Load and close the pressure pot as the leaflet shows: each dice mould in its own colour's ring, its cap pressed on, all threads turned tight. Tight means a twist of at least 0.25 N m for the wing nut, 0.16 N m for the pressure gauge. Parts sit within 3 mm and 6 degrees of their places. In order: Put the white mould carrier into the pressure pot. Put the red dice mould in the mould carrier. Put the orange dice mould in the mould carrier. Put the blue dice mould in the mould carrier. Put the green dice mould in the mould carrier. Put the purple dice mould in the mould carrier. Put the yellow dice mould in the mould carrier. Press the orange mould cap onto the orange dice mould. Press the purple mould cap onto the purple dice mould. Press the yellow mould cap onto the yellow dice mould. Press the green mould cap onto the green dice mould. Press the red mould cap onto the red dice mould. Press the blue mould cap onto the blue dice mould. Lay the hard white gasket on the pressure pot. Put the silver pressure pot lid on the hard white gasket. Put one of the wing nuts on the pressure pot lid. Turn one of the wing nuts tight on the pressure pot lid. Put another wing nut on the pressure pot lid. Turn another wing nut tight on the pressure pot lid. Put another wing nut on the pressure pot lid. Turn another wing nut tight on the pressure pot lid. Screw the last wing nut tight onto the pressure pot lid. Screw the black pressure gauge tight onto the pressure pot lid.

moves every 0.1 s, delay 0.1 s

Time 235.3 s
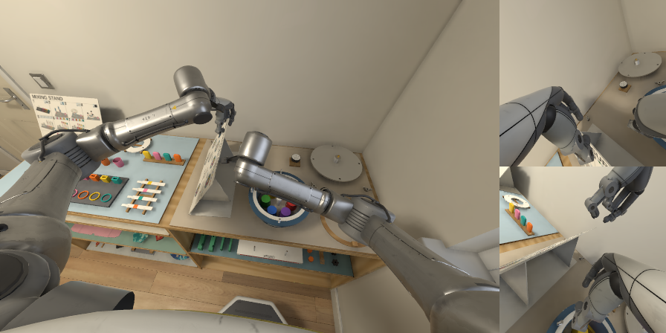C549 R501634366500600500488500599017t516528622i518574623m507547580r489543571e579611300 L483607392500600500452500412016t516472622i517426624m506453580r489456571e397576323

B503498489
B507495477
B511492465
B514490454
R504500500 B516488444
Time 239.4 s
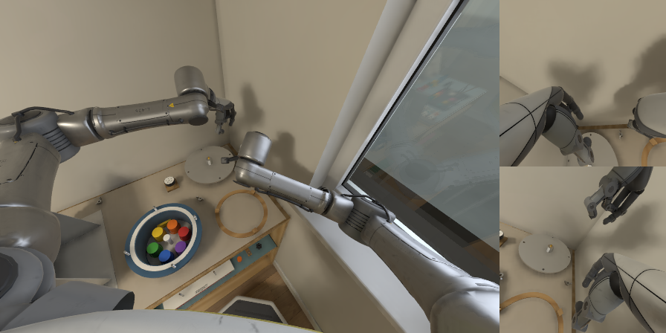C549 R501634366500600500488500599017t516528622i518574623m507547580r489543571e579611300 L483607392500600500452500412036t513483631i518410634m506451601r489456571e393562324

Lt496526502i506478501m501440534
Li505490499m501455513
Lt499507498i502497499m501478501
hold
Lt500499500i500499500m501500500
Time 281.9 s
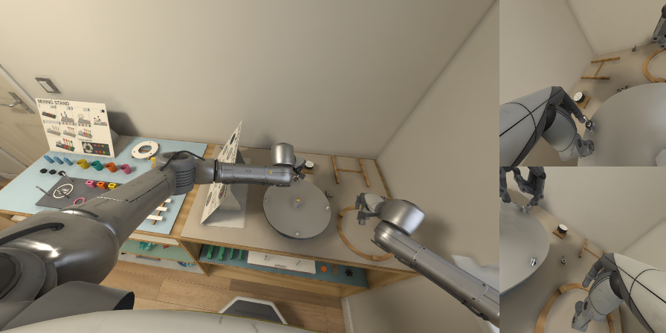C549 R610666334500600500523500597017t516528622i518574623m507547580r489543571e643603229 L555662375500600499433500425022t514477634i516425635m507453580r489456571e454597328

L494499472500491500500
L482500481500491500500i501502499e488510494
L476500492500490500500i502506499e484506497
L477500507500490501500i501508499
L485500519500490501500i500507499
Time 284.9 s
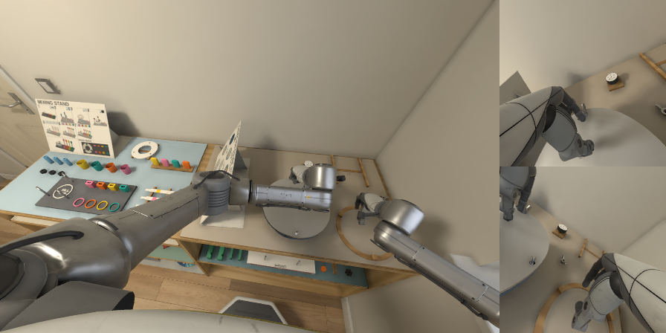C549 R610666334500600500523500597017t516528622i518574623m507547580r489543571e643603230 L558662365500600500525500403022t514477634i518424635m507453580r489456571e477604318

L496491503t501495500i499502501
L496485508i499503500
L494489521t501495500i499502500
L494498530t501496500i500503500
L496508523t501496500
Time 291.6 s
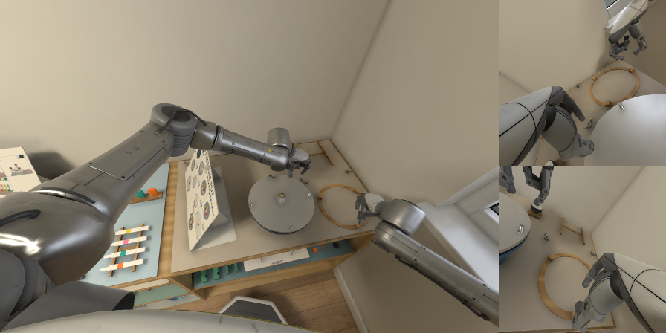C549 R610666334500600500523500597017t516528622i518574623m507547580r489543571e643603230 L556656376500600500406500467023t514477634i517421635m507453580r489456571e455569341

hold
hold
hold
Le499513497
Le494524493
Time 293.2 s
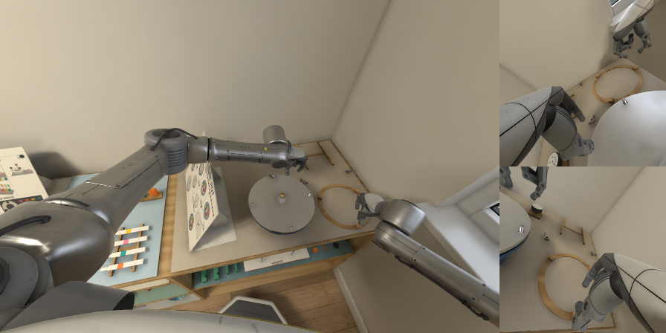C549 R610666334500600500523500597017t516528622i518574623m507547580r489543571e643603230 L551654379500600500407500463020t514475634i517423635m507453580r489456571e447583336

L455482525501489500500t500495499i500505499m500500498r500500498
L455482525500489501500t500499500i500501500m499500500r500500501
L456482526500489501500t500502500m500500501r500500501
L456482526501489501500
L455482525501489501500e475486499
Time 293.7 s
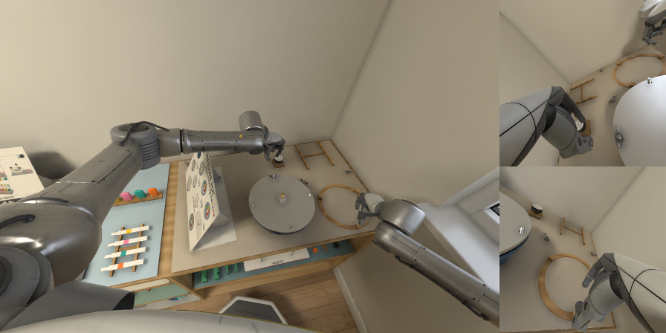C549 R610666334500600500523500597017t516528622i518574623m507547580r489543571e644603230 L528644393499600501416500445017t515473634i516425635m507453580r489456571e430578337

L454481524501489501500e476485499
L453481521501489501500e476487497
L452482517501489501500e474489494
L450482512501489501500e471488492
L449482509501489501500
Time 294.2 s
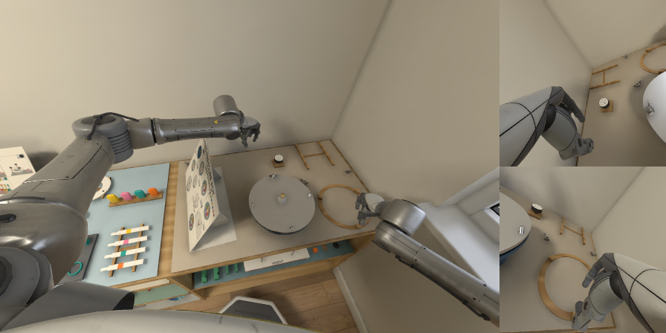C549 R611666334500600500523500597017t516528622i518574623m507547580r489543571e644603230 L503635406497600503430500429020t514474634i516424635m507453580r489456571e415571334

L449482508501489501500
L449482508500489501500
L449482508500489501500
L449482508500489501500
L449483508500489501500e479483490
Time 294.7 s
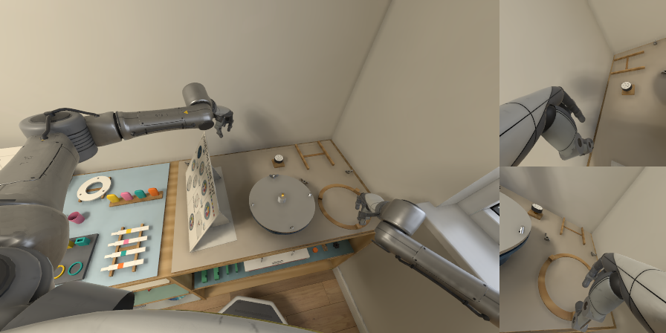C549 R611666334500600500523500597017t516528622i518574623m507547580r489543571e644603230 L472624412495600504448500414020t514475634i516424635m507453580r489456571e396563326

L449487508501489501500
L452501508501490501500
L457519507500491501500
L466535506500493501500
L473545504500494501500
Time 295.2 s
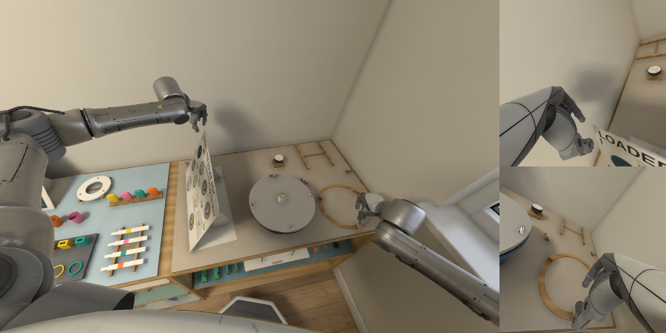C549 R611666334500600500523500597017t516528622i518574623m507547580r489543571e644603230 L449624416493600503464500407020t514475634i516424635m507453580r489456571e388561322

L477549503501495501500
L478549503501495501500
L478548503501495501500e510526498
L477549503501495501500e512526499
L476549503501495501500
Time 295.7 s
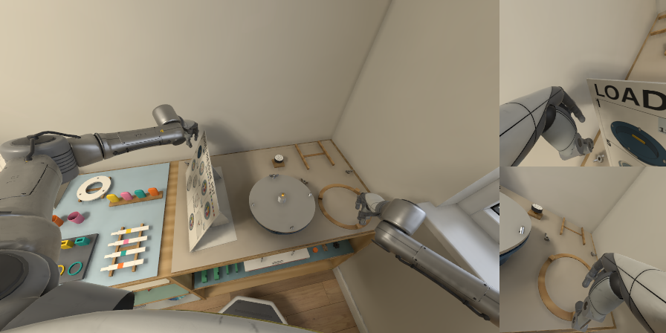C549 R611666334500600500523500597017t516528622i518574623m507547580r489543571e644603230 L435650419492600502474500404020t514475634i516424635m507453580r489456571e390575319

L476548503501494501500
L476546503501494501500
L477545503501495501500
L481536502502496501500
L487525501502497501500
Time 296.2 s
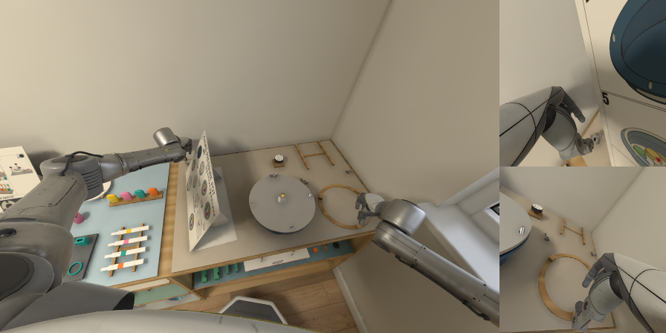C549 R611666334500600500523500597017t516528622i518574623m507547580r489543571e644603230 L422676421490600501484499401020t514475634i516424635m507453580r489456571e398590318

L494512500501498500500
hold
L500499499
hold
hold
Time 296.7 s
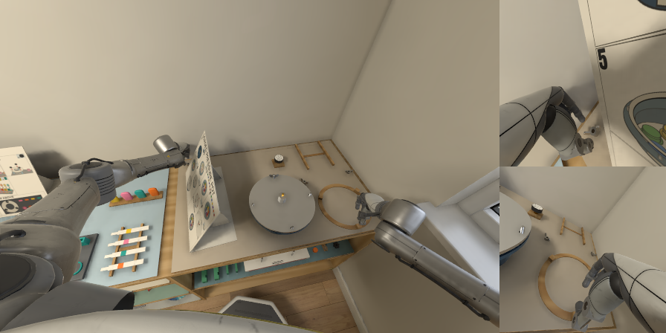C549 R611666334500600500523500597017t516528622i518574623m507547580r489543571e644603230 L418683422490599502487500401020t514475634i516424635m507453580r489456571e402594318

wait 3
L501499498
L502499498
L502499498
hold
hold
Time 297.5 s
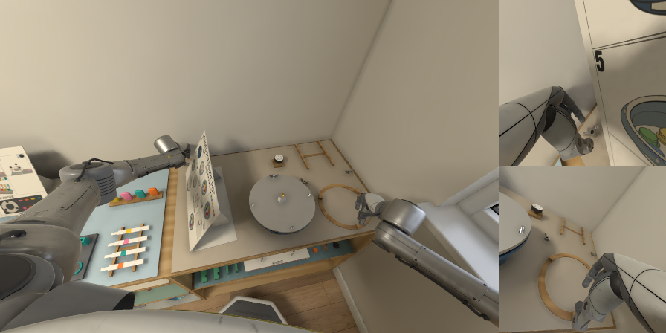C549 R611666334500600500523500597017t516528622i518574623m507547580r489543571e644603230 L418683422490599502487500401020t514475634i516424635m507453580r489456571e403594318

L500498500500498497500
L500498500499496494500
L500498500499496493500
L500498500500497494500
L500498500500498497500
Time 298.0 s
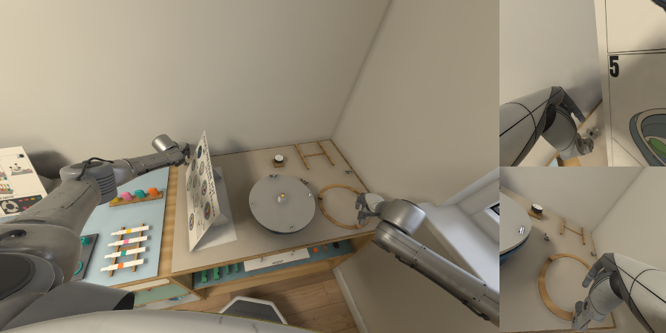C549 R611666334500600500523500597017t516528622i518574623m507547580r489543571e644603230 L419683423498600500491500400020t514475634i516424635m507453580r489456571e403594318

hold
hold
L500499498
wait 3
L499507498t501497500i500503500
L499515498t501496500i500504500
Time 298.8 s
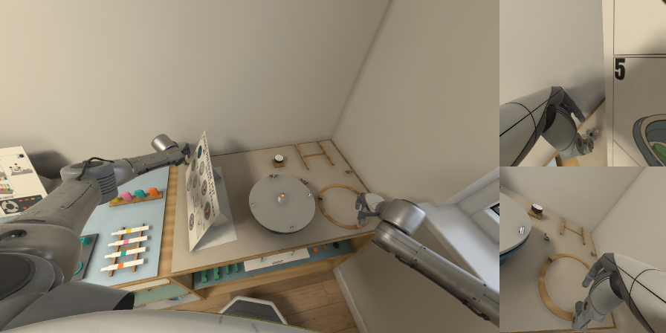C549 R611666334500600500523500597017t516528622i518574623m507547580r489543571e644603230 L419683423500600500493500400020t514474634i516424635m507453580r489456571e404595319

L500516498t501496500i500504500
L500513499t501497500i500505500
L500507499t500497500i500505500
Lt500497500i500505500
L500499497t500497500i500505500
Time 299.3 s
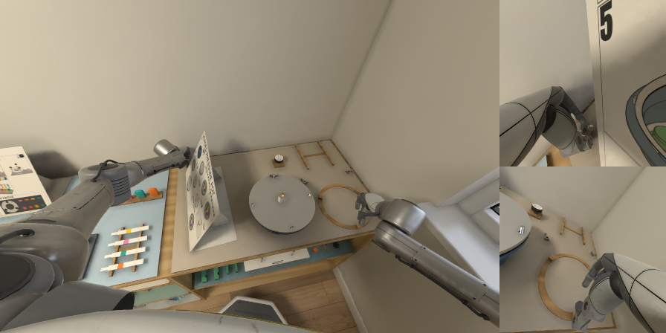C549 R611666334500600500523500597017t516528622i518574623m507547580r489543571e644603230 L418690423500600500493500400011t515469634i517430635m507453580r489456571e410598320

Lt501497500i501506500
Lt501497501i501507500
Lt501497500i501507499
Lt501496500i501509499
Lt500497499i500506498
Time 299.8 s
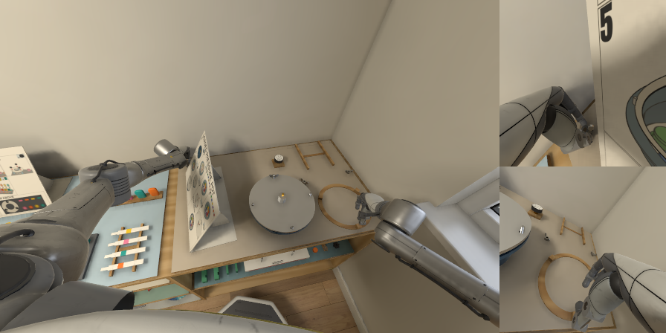C549 R611666334500600500523500597017t516528622i518574623m507547580r489543571e644603230 L418690423500600500493500400005t516466635i517435637m507453580r489456571e410598320

Lt501493498i502510497m500500498r500500498
Lt501490497i502512496m500500496r500500497
L500497497t501490497r500500497
L501485496t501491497m500500497r500500497e488490500
L503470495t501491498m500500497r500500497
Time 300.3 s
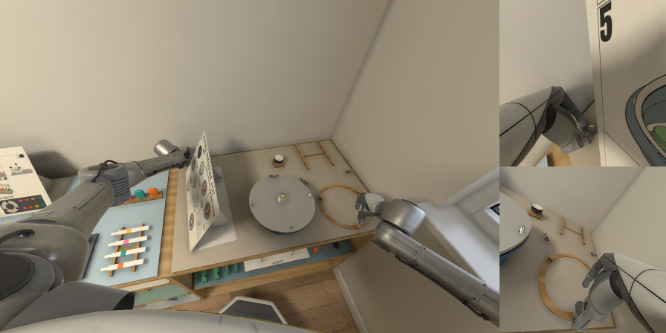C549 R611666334500600500523500597017t516528622i518574623m507547580r489543571e644603230 L418690423500600500493500400004t516465634i517437636m507453577r489456569e410598320

L508458491500502499500t501491498i502510497m500500497r500500497
L513451486500504499500t501490498m500500497r500500497
L516448484499505500500t501490497m500500497r500499497
L518449484499505500500
L522452482499506499500t501490497m500500497r500499497e478470496
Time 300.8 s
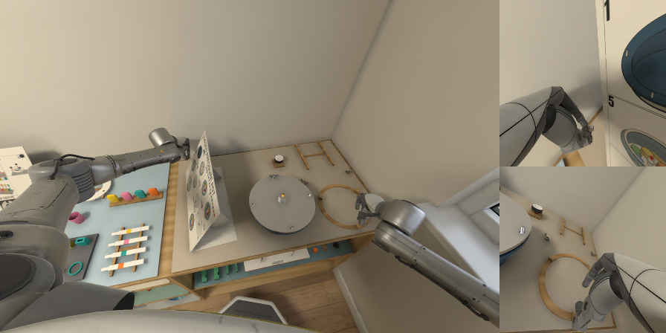C549 R611666334500600500523500597017t516528622i518574623m507547580r489543571e644603230 L424669418499600501488501401004t516465635i518437636m507452572r489456564e392586315

L525454478499507499500e481471497
L528457476499508499500t501490498m500500497r500499498e485474497
L530458475499509499500
L530459474499509500500
L530458474499508500500
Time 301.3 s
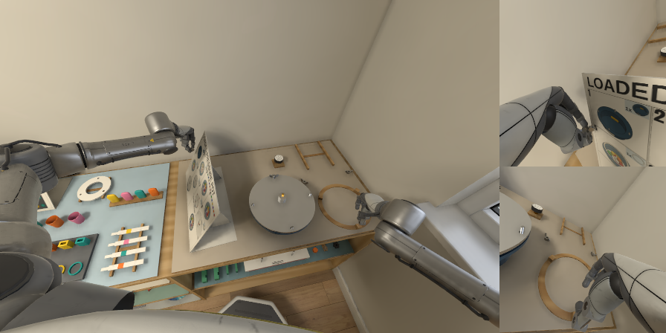C549 R611666334500600500523500597017t516528622i518574623m507547580r489543571e644603230 L438645407500600501476501403004t516465635i518437636m507452568r489454560e381572311

L529457475499508499500
L528458476499508499500
L531464473499509500500
L535474470499510500500e503487506
L539487467499511500500e506494508
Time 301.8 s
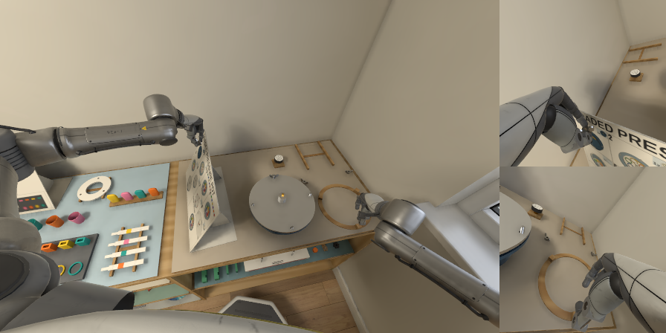C549 R611666334500600500523500597017t516528622i518574623m507547580r489543571e644603230 L454624394500600501461501408004t516465635i518437636m507452568r489454560e377562311

L542500465499512500500
L542509465499511500500
L541513465499511499500
L540515465499511499500
L540516465500511500500
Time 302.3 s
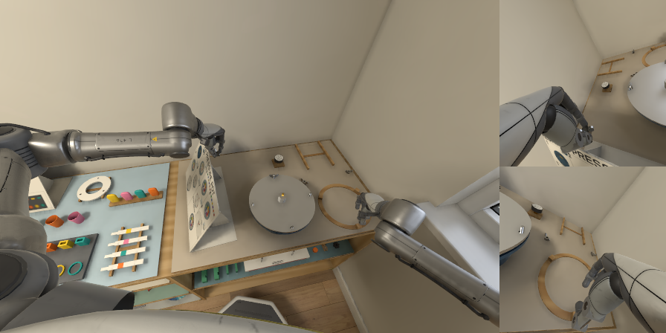C549 R611666334500600500523500597017t516528622i518574623m507547580r489543571e644603230 L476624376500600500443500418004t516465635i518437636m507452568r489454560e381565315

L539517466500511500500
L540516466499511499500e522520511
L540516466499511499500e524520511
L540516466500511500500e526523510
R499499499 L540516465500511500500e529523510
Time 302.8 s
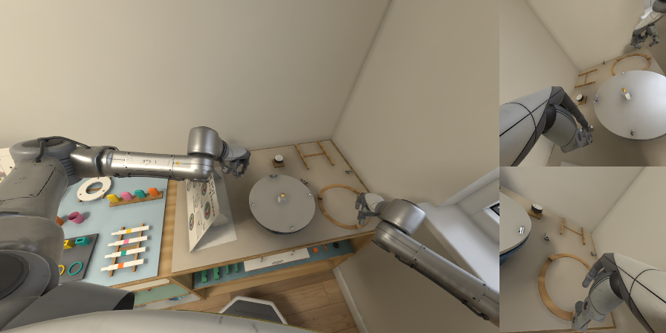C549 R611666334500600500523500597017t516528622i518574623m507547580r489543571e644603230 L498633357500600500428500431004t516465635i518437636m507452568r489454560e392577320

L539516465500511499500
L539516466500511499500
L539516466500511500500
L539516466500511500500t503490497i501509497m500499499r500499500
L539516466500511499500
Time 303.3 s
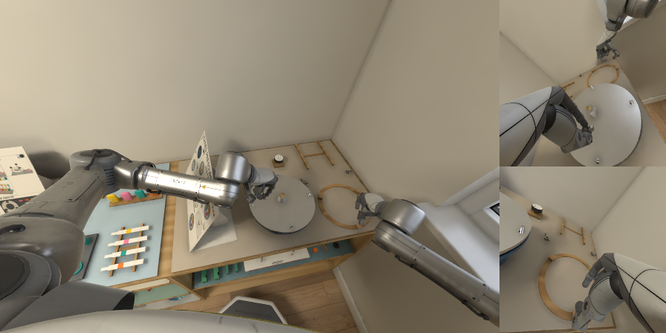C549 R611666334500600500523500597017t516528622i518574623m507547580r489543571e644603230 L520643339500600500415500448004t516465635i518437636m507452568r489454560e409591324

L539516466500511499500e537516504
L537515467500510500500
L530511473500508500500
L520507481500506499500
L509504490500504499500
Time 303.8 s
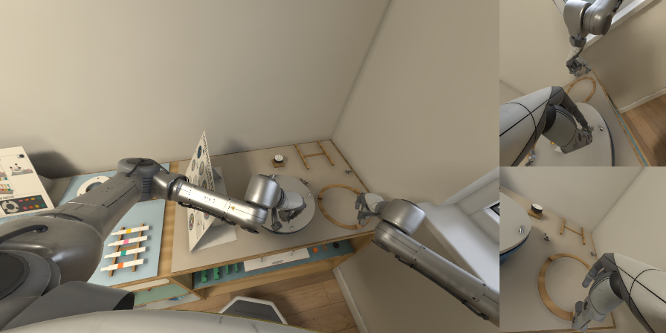C549 R610666334500600500523500597017t516528622i518574623m507547580r489543571e643603230 L540651322499600500406499465004t516465634i517437636m507451567r489453560e429600326

hold
Lt503490497
Lt503490497
Lt503490497
Lt503490497i501510497
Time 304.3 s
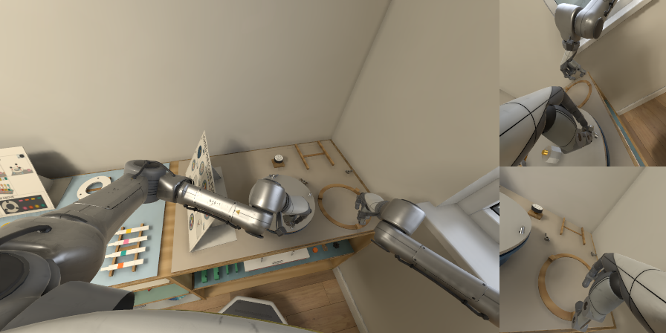C549 R610666334500600500523500597017t516528622i518574623m507547580r489543571e644603230 L543653320500600500405500468004t516464634i517436636m507451567r489453560e431601326

Lt503490498
L499499499t503490498
Lt503490497
Lt503490497
Lt503490497
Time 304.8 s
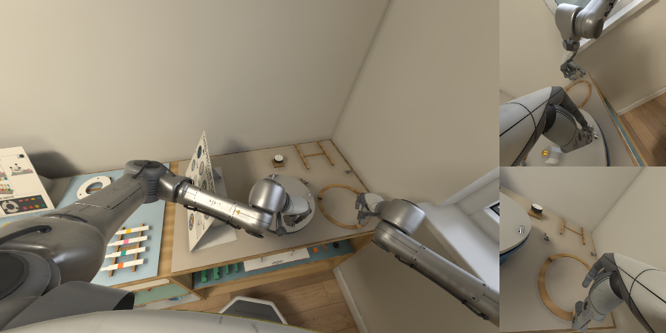C549 R610666334500600500523500597017t516528622i518574623m507547580r489543571e644603230 L543653320500600500405500468004t516464634i517436636m507451567r489453560e431601326

Lt503491497
Lt503491497
L498499500t503490497
Lt503490498
Lt503491498
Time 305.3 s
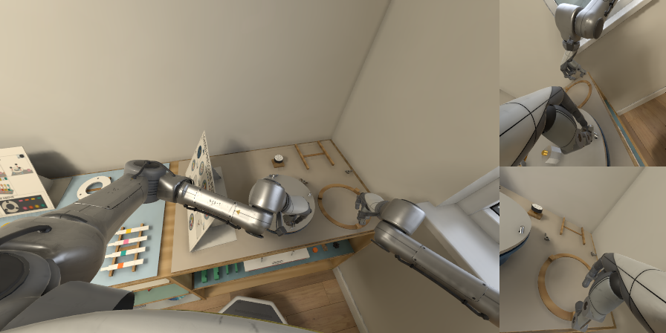C549 R610666334500600500523500597017t516528622i518574623m507547580r489543571e644603230 L543653320500600500405500468004t516464634i517436636m507451567r489453560e431601326

Lt503490498
Lt503490497
L499505499t503490497
L501515498t503490497
L502519498t503491497
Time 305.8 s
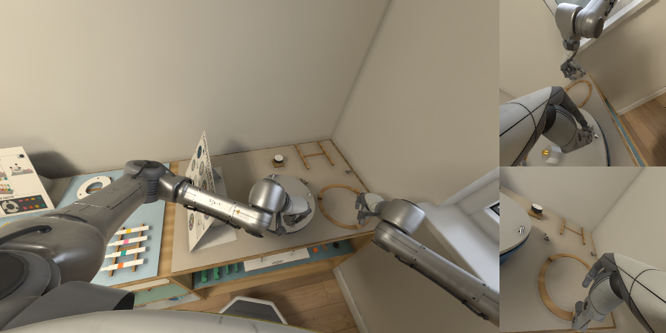C549 R610666334500600500523500597017t516528622i518574623m507547580r489543571e644603230 L543653320500600500405500468004t516464634i517436636m507451567r489453560e431601325

L501516498t503491498
L499510499t503491498
Lt503490498
Lt503490497
Lt503490497
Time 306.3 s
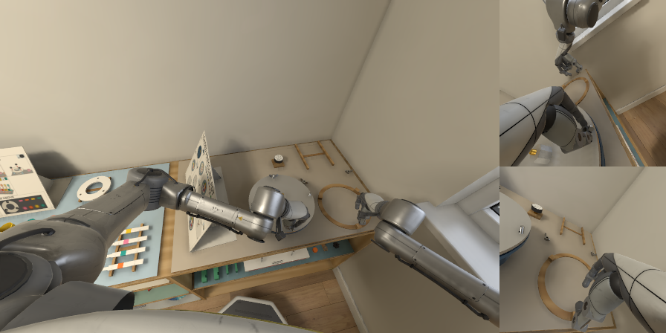C549 R610666334500600500523500597017t516528622i518574623m507547580r489543571e644603230 L544661320500600500405500468004t516464634i517436636m507451567r489453560e432605322

Lt503491497
L499500499t503491498
L499502499t503491498
L499504499t503491498
L499504499t503490497
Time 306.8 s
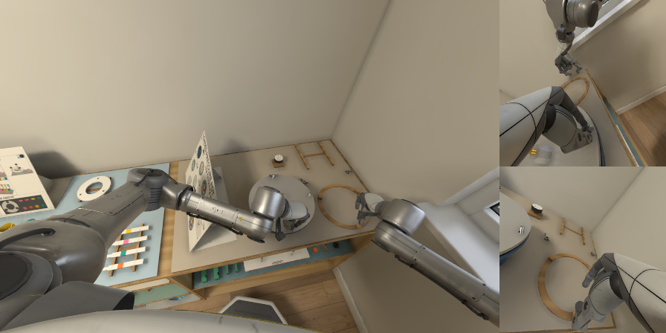C549 R610666334500600500523500597017t516528622i518574623m507547580r489543571e644603230 L544662320500600500405500468004t516464634i517436636m507451567r489453560e432606322

L499502499t503490497
Lt503491497
Lt503491498
Lt503491498
Lt502493498i501508498
Lt501498499i500503499
L498498499t500500499i500499500
L498497499t500501500
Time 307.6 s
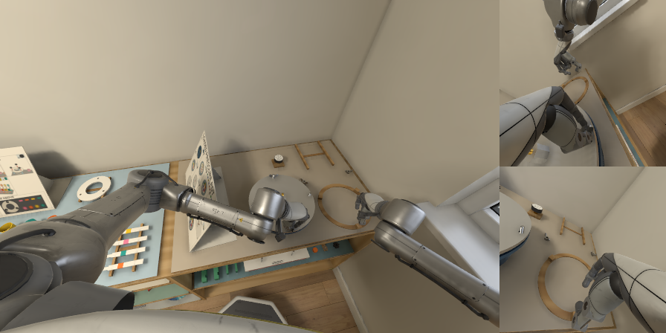C549 R610666334500600500523500597017t516528622i518574623m507547580r489543571e644603230 L544663320500600500405500468005t516464634i517435637m507451567r489453560e432606322

L499495499
L498495494t500501500i500500499
L495496488t500503500i500498499
L492498486t499506500i499493499m500501503r500501503
L490499487t498509500i499489499m500501505r500501506
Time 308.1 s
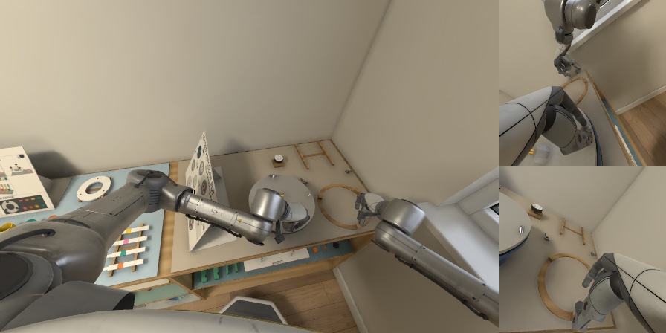C549 R610666334500600500523500597017t516528622i518574623m507547580r489543571e643603230 L543661317500600500405500468009t516467634i517432636m507451567r489453560e430607321

L493500492t498510500i499490500m500501508r500501506
Li500494500m499501507r500501506
L499499499t499503500m499500506r500502505
Lm500500502
L497499498500499500500t500499500i500501500m500500502r500501502e500497502
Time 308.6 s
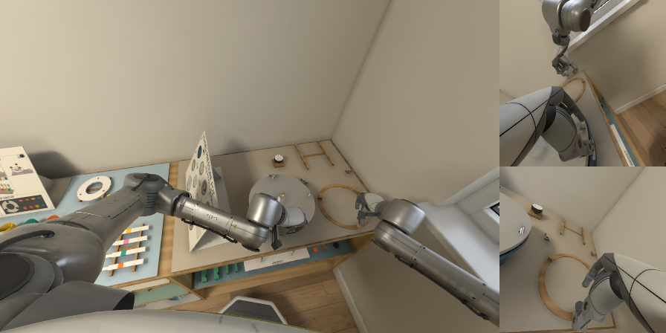C549 R610666334500600500523500597017t516528622i518574623m507547580r489543571e644603230 L541661314500600500405500468025t514478634i516420635m507453578r489456570e429608320

L488499495500497500500m500500502
L480499493500495500500m500500502
L478500502500495500500
L481501514500495500500
L493500523500494500500i500506499
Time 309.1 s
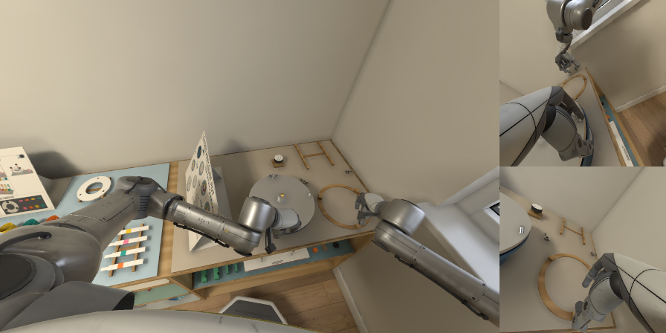C549 R610666335500600500523500597017t516528622i518574623m507547580r489543571e643603231 L533661314500600500408500462025t514477634i517418636m507453580r489457571e421608318

L507500524500493500500
L519500516501494500500
L525500504501494500500
L523499489500494500500i499494501e527511497
L516499476500494500500i499494501e521514492
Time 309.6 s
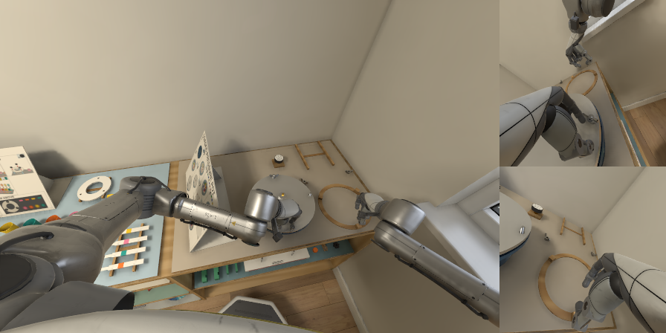C549 R611666334500600500523500597017t516528622i518574623m507547580r489543571e644603230 L539661322500600500412500452021t514477634i517426634m507453580r489457571e429610318

L502499472501494500500i499495501
L488499474501495500500
L478499484500495500500
L475500496500494500500i501504500
L479500511500494500500i501507499
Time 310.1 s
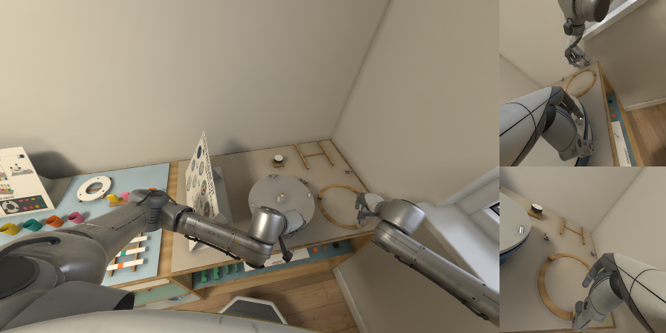C549 R610666334500600500523500597017t516528622i518574623m507547580r489543571e643603230 L538661311500600500418500443026t514477634i515415636m507453580r489457571e430617312

L488500521500494500500i501508499e491493505
L501500524500494501500i499506499
L514500521500494501500
L523500508500494500500i498497500
L526500494500494500500i499494501
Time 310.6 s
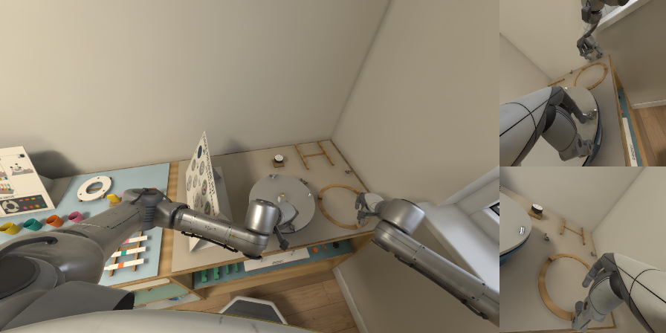C549 R611666335500600500523500597017t516528622i518574623m507547580r489543571e644603231 L537661320500600500424500435020t514477634i517428634m507453580r489457571e429616313

L519499481501494500500i499493501
L508499473501495500500i500494501
L494499473500495499500i500497500e502511487
L482499479500495499500i501501500e491508489
L476500492500494500500i501504500e484504492
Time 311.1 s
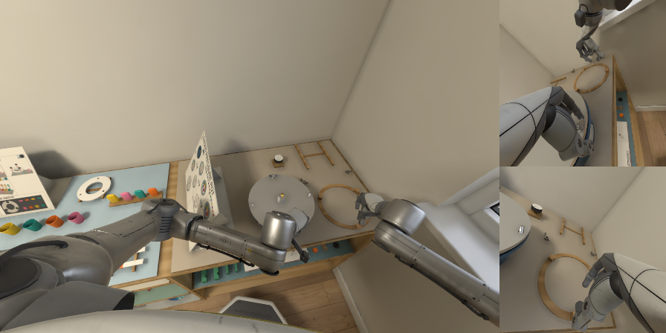C549 R610666334500600500523500597017t516528622i518574623m507547580r489543571e643603230 L543661312500600500432500427026t514477634i515416636m507453580r489457571e438622307

L476500505500494501500i501507500
L484500517500494501500i500508499
L494500525500494500500i499506499
L509500523500494500500i498501500
L521500515501494500500i498497500
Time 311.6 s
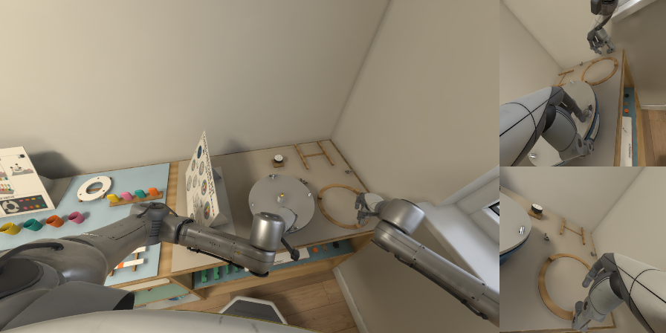C549 R610666335500600500523500597017t516528622i518574623m507547580r489543571e644603231 L535662316500600500440500420021t514477634i518427635m507453580r489457571e432623306

L526500501501494500500i498494501e532504500
L524500487500494500500i499492501e531506495
L513499476500494500500i499493501
L501498471500495500500i500497500
L487499477500495500500
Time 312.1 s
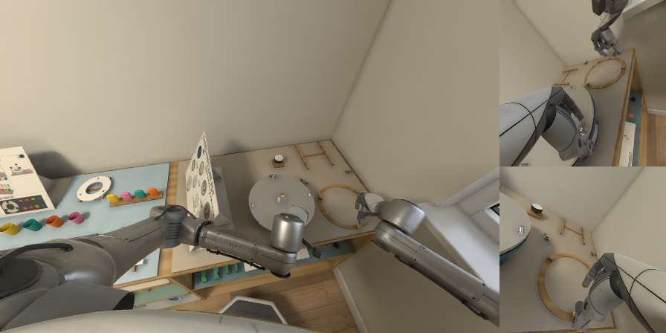C549 R610666334500600500523500597017t516528622i518574623m507547580r489543571e643603230 L545662315500600500450500413024t514477634i515418636m507453580r489457571e445626303

L478500486500495500500i501505500
L476500501500494500500i501507500e483501497
L479500514500494500500i501508499
L490500523500494501500i499506499
L503500525500494501500i499501500
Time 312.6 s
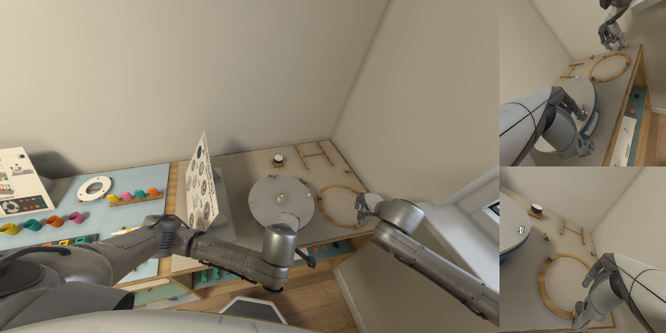C549 R610666335500600500523500597017t516528622i518574623m507547580r489543571e643603231 L537662312501600500459500409022t514477634i517423635m507453580r489457571e439629299

L517500518500494500500i498497501
L525500507501494500500i498494501
L525499492501494500500i499493501e532503496
L519499480500494500500i500494500e527505491
L506499474500494499500e515508486
